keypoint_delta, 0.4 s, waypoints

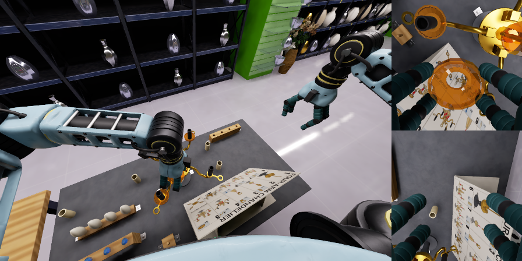R 365 334 338, 0 100 0, 50 0 -87, 58, tips 18 -37 131, 19 37 131, -19 37 131, -19 -37 131. L -65 426 166, -3 100 1, 18 0 98, 43, tips 19 29 131, 19 -30 131, -19 -29 131, -19 28 131. Base. Head -10 50. Camera 734, 0 77 64, 100 0 0

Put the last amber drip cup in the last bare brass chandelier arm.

R500500500498500504502500496t500500500i500500500m500501500r500499500 L650506551502501486500501516t500492499i500514497m500513497r500489498 B500500500
